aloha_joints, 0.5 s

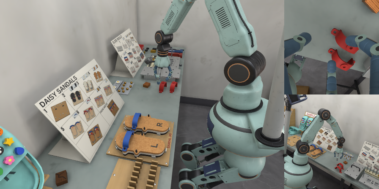R joints 33 18 121 11 33 58, 323 -218 94, 1 0 -100, -16 -99 -1, 63, tips 0 -47 146, 31 18 147, -31 18 147. Torso joints 203. Base. Camera 201 724 587, 21 -81 -54, -97 -24 -1
[0.567, 0.310, 2.109, 0.197, 0.573, 1.009, 0.44, 0.000, -0.047, 0.146, 0.031, 0.018, 0.147, -0.031, 0.018, 0.147, 0.203, 0.000, 0.000, 0.000]

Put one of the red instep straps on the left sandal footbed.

[0.655, 0.392, 2.053, 0.212, 0.558, 0.928, 0.44, 0.000, -0.047, 0.146, 0.031, 0.018, 0.147, -0.030, 0.018, 0.147, 0.203, 0.000, 0.000, 0.000]
